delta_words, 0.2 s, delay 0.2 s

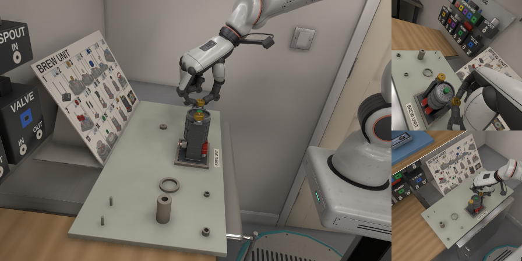R 49 335 713, 0 100 0, -89 0 -45, 8, tips 24 45 154, 25 85 157, 9 63 98, -14 58 88, -31 58 80. Base. Camera 1342, 6 51 86, 99 -12 0

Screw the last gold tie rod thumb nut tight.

R near 1 tipaway 0 open 5t494497500i506503500m500500499r500500499l501500499 B500500500
